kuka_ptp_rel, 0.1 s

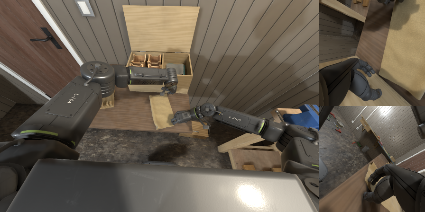R joints 45 53 -80 106 -77 38 104, 387 -89 19, 12 25 -96, -19 96 22, 26, tips 13 20 105, 20 58 106, 5 58 105, -8 34 55, -18 33 50. L joints 81 6 -107 72 62 -58 -25, 587 -17 77, 48 51 -71, -7 83 55, 40, tips 13 -13 104, 20 -65 105, 6 -66 105, -8 -33 55, -18 -32 50. Torso joints 755. Base. Head 3 57. Camera 124 2 611, 54 3 -84, 5 -100 0

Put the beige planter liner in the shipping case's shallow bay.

R: PTP_REL {A1 0.90, A2 -0.34, A3 -0.72, A4 0.15, A5 -1.65, A6 0.52, A7 2.63}
R: GRIP(26.2)
L: PTP_REL {A1 0.30, A2 0.19, A3 0.16, A4 0.48, A5 0.12, A6 -0.32, A7 0.08}
L: GRIP(40.1)
